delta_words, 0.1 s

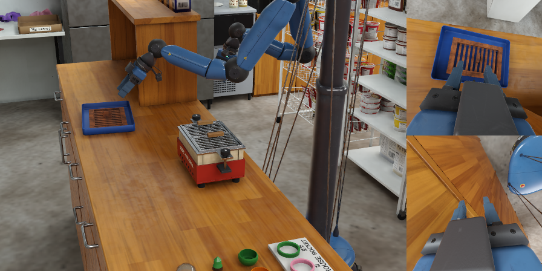R 73 756 2380, -34 94 -2, 93 34 -13, 42. L -324 713 2061, -65 75 -9, -19 -5 98, 50. Base. Camera 839, 0 40 92, 100 0 0

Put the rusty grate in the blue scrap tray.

done
